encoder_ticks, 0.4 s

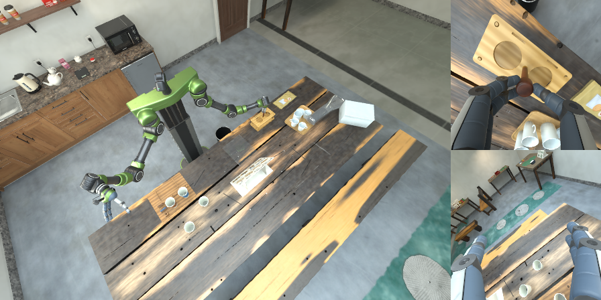R joints 58 71 87 78 -95 107, 578 -658 824, 84 -20 -51, -42 -83 -37, 126, tips 0 -75 146, 12 74 147, -12 74 147. L joints 66 36 62 -33 -75 -124, 285 828 206, 0 1 -100, -51 86 1, 17, tips 0 17 144, 12 -17 146, -12 -16 146. Torso joints 731. Base. Camera 1106 -255 1850, -39 25 -89, 63 77 -6
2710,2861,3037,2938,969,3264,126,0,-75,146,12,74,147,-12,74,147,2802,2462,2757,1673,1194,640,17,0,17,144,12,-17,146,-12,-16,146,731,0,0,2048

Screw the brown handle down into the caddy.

2708,2862,3038,2937,969,3265,126,0,-75,146,12,74,147,-12,74,147,2815,2433,2793,1752,1270,482,2,0,-5,134,12,0,139,-12,3,139,730,0,0,2048
